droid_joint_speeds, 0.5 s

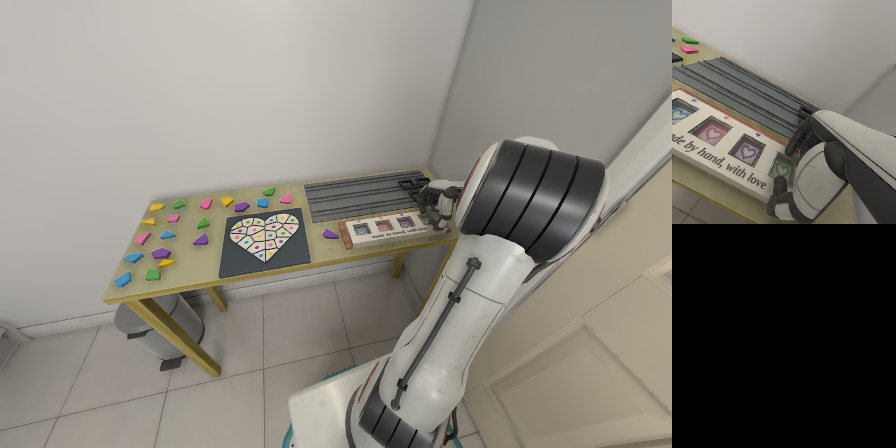R joints 55 16 104 31 57 -87, 494 -373 26, 3 18 -98, 99 -14 1, 24, tips 24 35 155, 24 99 156, 9 62 97, -14 58 87, -30 57 78. Torso joints 332. Base. Camera 18 126 603, 68 -25 -69, -34 -94 0

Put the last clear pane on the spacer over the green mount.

[0.00, 0.00, 0.00, 0.00, 0.00, 0.01, 0.82, 0.000, -0.008, 0.002, -0.001, 0.007, 0.002, 0.000, 0.000, 0.000, 0.000, 0.000, 0.000, 0.000, 0.000, 0.000, 0.000, 0.000, 0.000, 0.000]
